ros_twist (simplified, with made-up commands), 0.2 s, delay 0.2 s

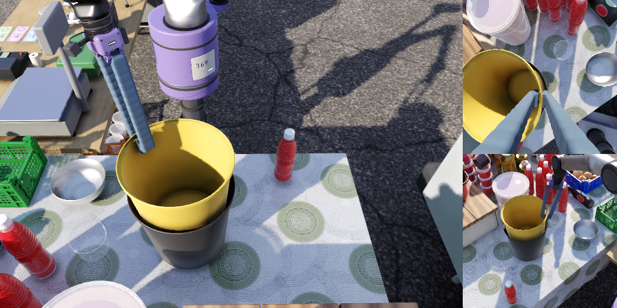R 583 -513 371, 20 1 -98, -98 -8 -20, 4. Camera 1262 -749 1086, -52 41 -75, 63 78 0

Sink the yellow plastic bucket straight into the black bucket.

twist: {linear: {x: 0.001, y: -0.002, z: -0.061}, angular: {x: 0.00, y: 0.00, z: 0.00}}
gripper: {position: 0.000}
